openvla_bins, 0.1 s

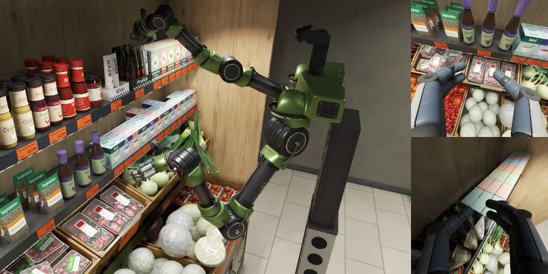R -280 -443 1467, -20 4 98, 97 -15 21, 23, tips 0 -21 145, 12 19 147, -12 19 147. L -238 120 1161, -86 33 38, 23 -40 89, 49, tips 0 34 146, 12 -33 147, -12 -33 147. Camera 1468, 5 -90 -43

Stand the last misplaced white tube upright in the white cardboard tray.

128 130 129 124 127 127 48 128 127 128 128 128 128 128 129 128 128 128 128 128 128 128 101 128 128 128 128 128 128 128 128 128
